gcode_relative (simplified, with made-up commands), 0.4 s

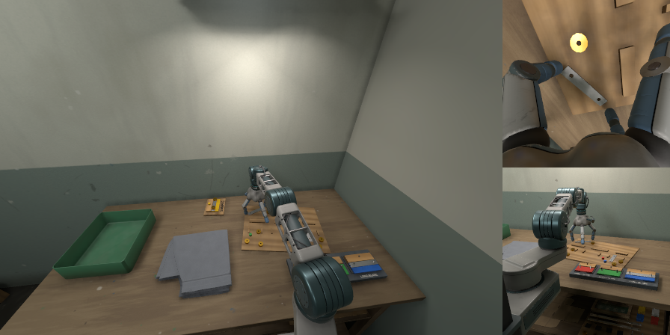R 755 37 35, 0 0 -100, -36 93 0, 109, tips 0 -63 157, 124 0 138, 0 65 158, -124 0 138. Base. Camera 29 152 772, 85 -10 -52, -12 -99 0

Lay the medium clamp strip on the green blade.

G91 G1 X0.5 Y0.1 Z-7.2 A0.0 B0.0 C0.0 S90.0
M100 (thumb) 0.0 3.0 0.0
M100 (index) -1.4 0.0 0.1
M100 (middle) 0.0 -5.3 0.0
M100 (ring) 0.9 0.0 1.1
